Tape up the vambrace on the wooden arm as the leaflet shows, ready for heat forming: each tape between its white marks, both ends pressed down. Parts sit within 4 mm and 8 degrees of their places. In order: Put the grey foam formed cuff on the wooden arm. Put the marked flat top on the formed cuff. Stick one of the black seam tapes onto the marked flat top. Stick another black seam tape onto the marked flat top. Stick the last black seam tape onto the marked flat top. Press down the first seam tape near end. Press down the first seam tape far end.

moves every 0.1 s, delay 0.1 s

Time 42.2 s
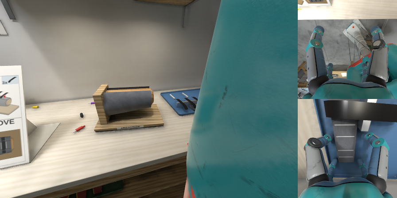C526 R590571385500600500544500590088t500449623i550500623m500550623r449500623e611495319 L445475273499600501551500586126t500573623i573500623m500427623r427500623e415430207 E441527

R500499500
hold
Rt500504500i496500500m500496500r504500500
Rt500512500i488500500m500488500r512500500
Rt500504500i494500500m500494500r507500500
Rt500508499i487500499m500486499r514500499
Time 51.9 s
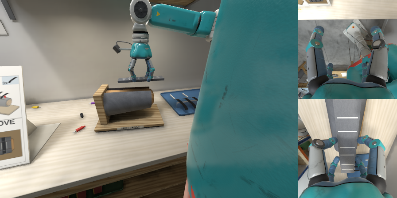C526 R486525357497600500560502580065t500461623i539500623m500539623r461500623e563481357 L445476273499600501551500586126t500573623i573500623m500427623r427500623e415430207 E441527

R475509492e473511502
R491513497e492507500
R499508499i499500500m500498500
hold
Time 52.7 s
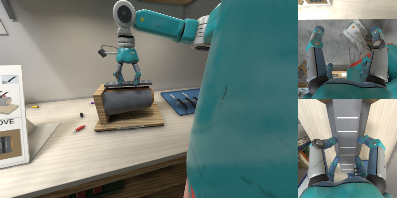C526 R477528354497600500561502579065t500461623i539500623m500539623r461500623e550486359 L445475273499600501551500586126t500573623i573500623m500427623r427500623e415430207 E441527

hold
hold
Rr500500501
R502498499500501500500i499500501
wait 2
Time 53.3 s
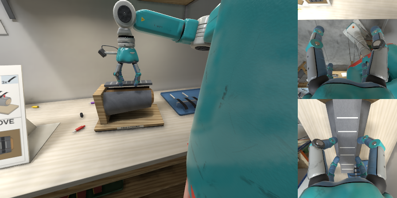C526 R477528354497600500562502579065t500461623i539500623m500539623r460500624e550486359 L445475273499600500551500586126t500573623i573500623m500427623r427500623e415430207 E441527

R500499500i499500500
R500501500
R499506501r501500499
R499510501
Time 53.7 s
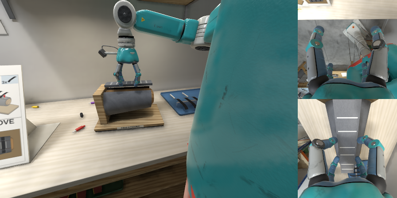C526 R477529354497600500562502579065t500461623i539500624m500539623r460500624e550487359 L445475273499600500551500586126t500573623i573500623m500427623r427500623e415430207 E441527

R499509500500500501500i499500499
R499507499
R499506499
R499504499
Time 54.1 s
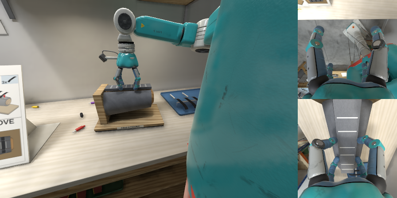C526 R476533355496600500562503579065t500461623i539500623m500539623r461500623e550488358 L445475273499600500551500586126t500573623i573500623m500427623r427500623e415430207 E441527

hold
hold
R500500499499500500500t500498500i502500500m500501500r498500500
Rt500490500i510500500m500508500r490500500
Rt500488500i512500500m500510500r488500500
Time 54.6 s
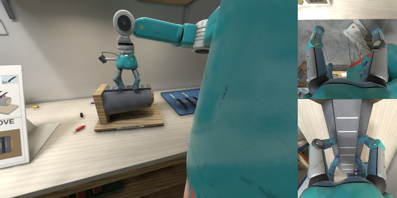C526 R475533355496600500562502579066t500461623i539500623m500540623r461500623e549489358 L445475273499600501551500586126t500573623i573500623m500427623r427500623e415430207 E441527

Rt500491500i509500500m500511500r492500500
Rt500497500i503500500m500505500r497500500
Rt500501500m500501500
R501498500
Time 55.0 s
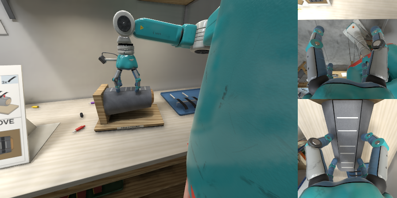C526 R475534354496600499562503579087t500450623i549500623m500550623r451500623e549489358 L445475273499600500551500586126t500573623i573500623m500427623r427500623e415430207 E441527

R501493500
R501487500m500499500
R500484500
R501485500
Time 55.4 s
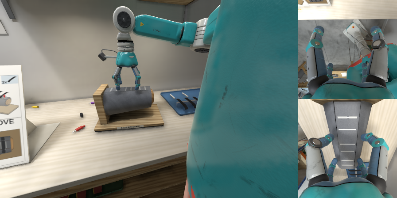C526 R475531355496600499562503579085t500451623i549500623m500549623r451500623e549488358 L445475273499600500551500586126t500573623i573500623m500427623r427500623e415430207 E441527

R501489499
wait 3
Rt500499500i501500500r499500500
Rt500494501i511500500m500505501r489500500
Rt500488502i523500498m500514502r477500498
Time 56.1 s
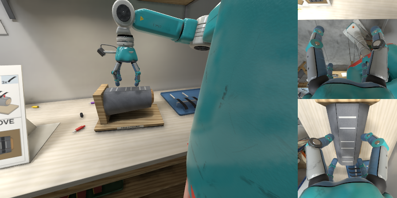C526 R476527355496600499562503579085t500451623i549500623m500549623r451500623e549486359 L445475273499600500551500586126t500573623i573500623m500427623r427500623e415430207 E441527

Rt500480500i533500494m500520500r467500494
Rt500482499i536500487m500519499r464500487
Rt500489499
Rt500494499i515500490r485500490
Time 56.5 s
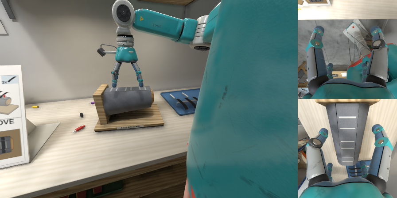C526 R476527355496600499562503578121t500433624i580500619m500567624r420500619e549486359 L445475273499600500551500586126t500573623i573500623m500427623r427500623e415430207 E441527

Ri507500494r493500494
hold
R504499501500501500500t500507500m500493500
R514499505500503500500t500513500m500488500
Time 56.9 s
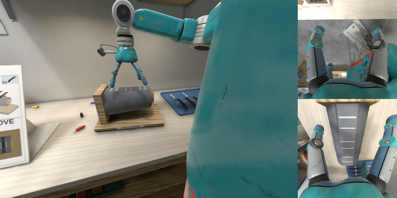C526 R476527354496600499562503579126t500427623i595500609m500573623r405500609e549486359 L445475273499600500551500586126t500573623i573500623m500427623r427500623e415430207 E441527

R527499509500506500500
R540500514500510499500t500509499m500490499
R550501517500512499500t500506500m500490500
R554502519500513499500t500505500m500489500
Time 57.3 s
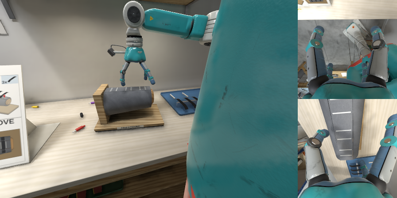C526 R486528358497600500569503573107t500440623i596500608m500561623r404500608e560482358 L445475273500600500551500586126t500573623i573500623m500427623r427500623e415430207 E441527

R553503518499513499500t500505500m500488500e543446483
R548505516499511499500t500506500m500489500e527425480
R545506515500511499500t500507500m500489497e505415478
R545511516500512499500t500508500m500488493e492428479
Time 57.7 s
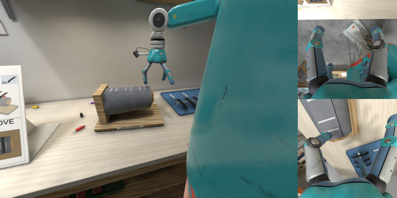C526 R507530366498600499581502559088t500446623i596500608m500548623r404500608e577458351 L445475273499600500551500586126t500573623i573500623m500427623r427500623e415430207 E441527

R547519518500514499500t500508500m500488490
R547529517500514499500t500508498m500488490
R545535516500514500500t500507496m500489493
R540538514500513500500t500509493m500489497
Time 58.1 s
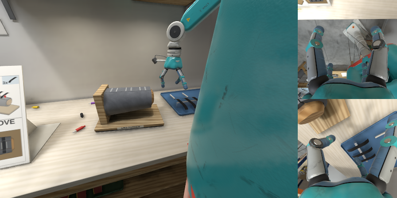C526 R527539373499600500590501543064t500456623i596500608m500533614r404500608e575438345 L445475273499600501551500586126t500573623i573500623m500427623r427500623e415430207 E441527

R534539512500512499500t500512490m500494499
R524534508500508499500t500513492m500495500
R512526503501504499500m500497500
R504515500t500506498
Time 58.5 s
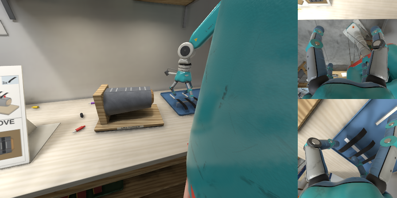C526 R541555378500600499596501527041t500469613i596500608m500524611r404500608e578447347 L445475273499600501551500586126t500573623i573500623m500427623r427500623e415430207 E441527

R500506499t500505499
R500500500t500505499
Rt500498500i500500501m500497499
Rt500502500m500499500
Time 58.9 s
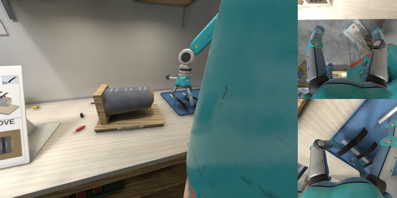C526 R542559379500600500597500526032t500477611i596500608m500521611r404500608e580452348 L445475273499600501551500586126t500573623i573500623m500427623r427500623e415430207 E441527

hold
Rm500501500
hold
Rm500501500
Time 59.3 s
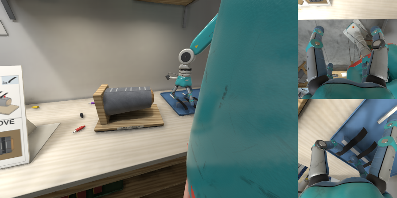C526 R542559379500600500597500526029t500478611i596500609m500520611r404500608e579452348 L445475273499600501551500586126t500573623i573500623m500427623r427500623e415430207 E441527

R500503500
R501509501i500500499
R501512502
R501511502i501500499
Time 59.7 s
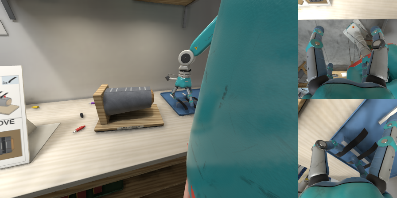C526 R542561379500600500597500526029t500479611i596500609m500521611r404500608e580454348 L445475273499600501551500586126t500573623i573500623m500427623r427500623e415430207 E441527

R500509500
R500508499i500500501
R501506500i500500501
R501502500
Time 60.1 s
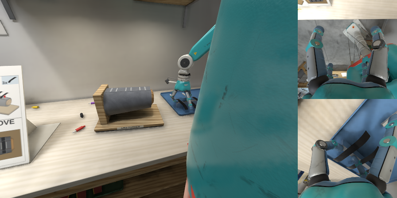C526 R542566379500600500597500526029t500479611i597500608m500521611r404500608e581460349 L445475273499600501551500586126t500573623i573500623m500427623r427500623e415430207 E441527

hold
Ri501500499
Ri501500499m500500501
Rt500504501m500496501
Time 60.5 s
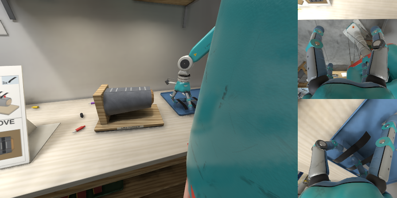C526 R542567379500600500597500526029t500479611i595500610m500521611r404500608e581460349 L445475273499600501551500586126t500573623i573500623m500427623r427500623e415430207 E441527

hold
Rt500504500m500495500
Rt500504500m500495500
Rt500504500m500495500
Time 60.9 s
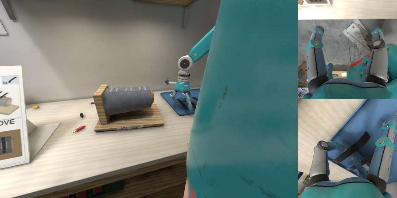C526 R542566380500600500597499526023t500482611i595500610m500518611r404500608e581460349 L445475273499600501551500586126t500573623i573500623m500427623r427500623e415430207 E441527

Rt500504500m500499500
Rt500504500
Rt500504500m500501500
Rt500504500
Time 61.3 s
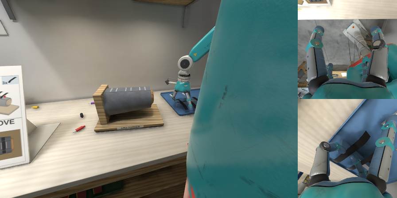C526 R542566380501600500597499526016t500487611i595500610m500516611r404500608e581460349 L445475273499600501551500586126t500573623i573500623m500427623r427500623e415430207 E441527

Rt500504500
Rt500504500
Rt500501499m500497498
Rt500502497i499500500m500493496r501500502
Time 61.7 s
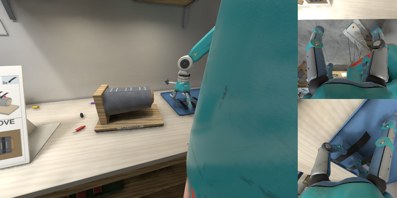C526 R542566380500600500597500526014t500490611i595500610m500517611r404500608e581460349 L445475273499600501551500586126t500573623i573500623m500427623r427500623e415430207 E441527

Rt500504496i496500503m500489494r504500503
Ri494500505m500490495r505500504
Ri495500504m500491495r505500504
Ri497500502r505500504
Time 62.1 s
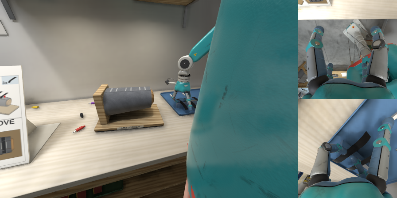C526 R542567380500600500597499526014t500490611i589500614m500517611r407500611e581460349 L445475273499600501551500586126t500573623i573500623m500427623r427500623e415430207 E441527

Ri497500502r505500504
R500498500r506500504
R500495500i497500502r506500504
R500490500r506500504
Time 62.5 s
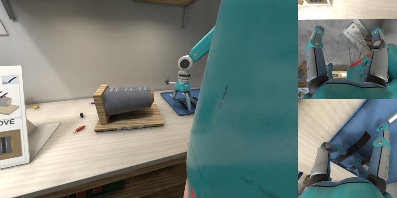C526 R542566379501600500597499526014t500490611i586500617m500517611r412500615e581460349 L445475273499600501551500586126t500573623i573500623m500427623r427500623e415430207 E441527

R500484499t500506496m500491495r506500503
R501483499t500503499m500496499r506500503
R501484500r506500503
R501489500t500501504i513500490m500500505r484500489
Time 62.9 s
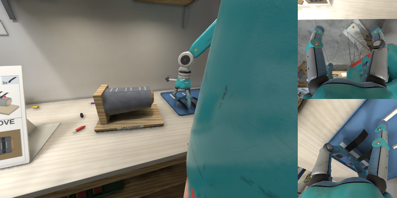C526 R542561379500600500597500526000t500495607i583500619m500508606r420500619e580455349 L445475273499600501551500586126t500573623i573500623m500427623r427500623e415430207 E441527

hold
Rt500502503m500499504
Rm500496501
Rt500496500m500501500
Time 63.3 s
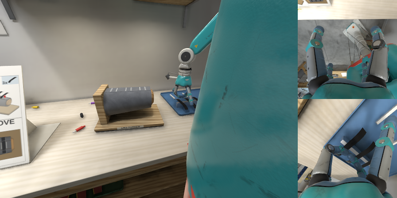C526 R542559379500600500597500526000t500496611i594500610m500508611r406500610e579452348 L445475273499600501551500586126t500573623i573500623m500427623r427500623e415430207 E441527

Rt500488499m500509499
Rt500483499m500514499
hold
hold
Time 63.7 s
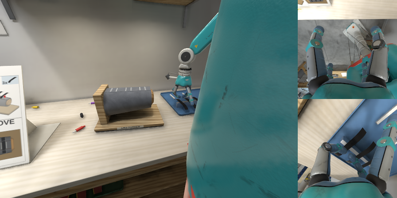C526 R542559379500600500597500526014t500486611i596500609m500513611r404500609e579452348 L445475273499600501551500586126t500573623i573500623m500427623r427500623e415430207 E441527

hold
hold
hold
hold
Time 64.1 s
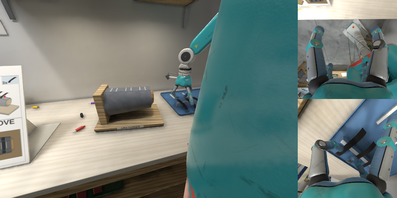C526 R542559379500600500597500526029t500479611i596500609m500521611r404500609e579452348 L445475273499600501551500586126t500573623i573500623m500427623r427500623e415430207 E441527

hold
hold
hold
R500506500
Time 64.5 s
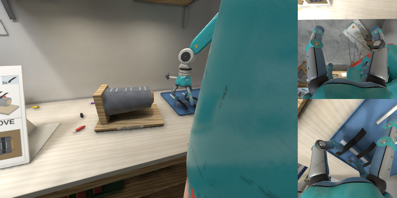C526 R542559379500600500597500526029t500479611i596500609m500521611r404500609e579452348 L445475273499600501551500586126t500573623i573500623m500427623r427500623e415430207 E441527

R500513500
R501514500
R501511500
R500510500
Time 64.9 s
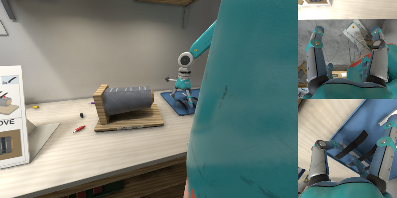C526 R542563380500600500597500526029t500479611i596500609m500521611r404500609e581457349 L445475273499600500551500586126t500573623i573500623m500427623r427500623e415430207 E441527

R500508500
R501504500
hold
hold
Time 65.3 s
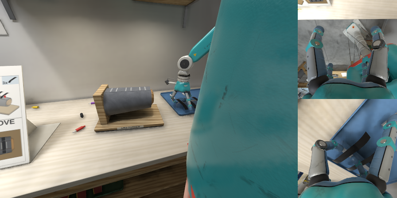C526 R542567380500600500597500526029t500479611i596500609m500521611r404500609e582461349 L445475273499600501551500586126t500573623i573500623m500427623r427500623e415430207 E441527

Rt500504501m500497501
Rt500505501m500496501
hold
R501502499t500504500m500495500
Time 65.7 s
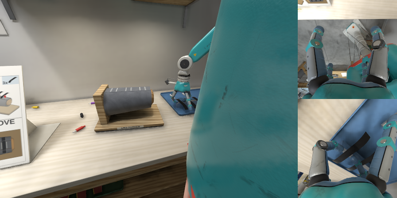C526 R542567380500600500597500526025t500481611i596500609m500520611r404500609e582461349 L445475273499600501551500586126t500573623i573500623m500427623r427500623e415430207 E441527

Rt500503500m500495500
Rt500503500m500495500
Rt500503500m500500501
Rt500504500m500501500
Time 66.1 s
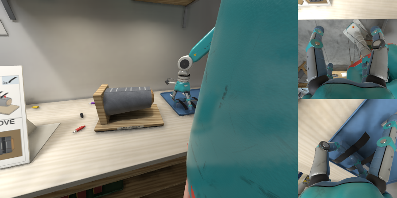C526 R542567380500600501597499526018t500485611i596500609m500516611r404500609e581461349 L445475273499600501551500586126t500573623i573500623m500427623r427500623e415430207 E441527

hold
Rt500504501
Rt500504501
Rm500501501
Rt500499500
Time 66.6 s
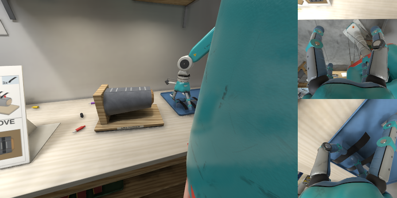C526 R542567380500600501597500526014t500491611i596500609m500518611r404500609e582461349 L445475273499600501551500586126t500573623i573500623m500427623r427500623e415430207 E441527

Rt500501499m500496498r501500501
Rt500502497i497500502m500492496r504500504
Rt500504497i494500505m500492496r505500504
Rr505500504
Rt500505497i495500504r505500504
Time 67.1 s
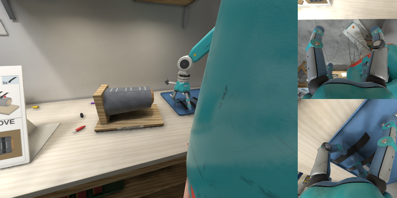C526 R542567380500600501597500526014t500490610i592500612m500517610r408500612e582461349 L445475273499600501551500586126t500573623i573500623m500427623r427500623e415430207 E441527

Ri495500504r505500504
Ri494500504r506500504
hold
Ri496500503r506500504
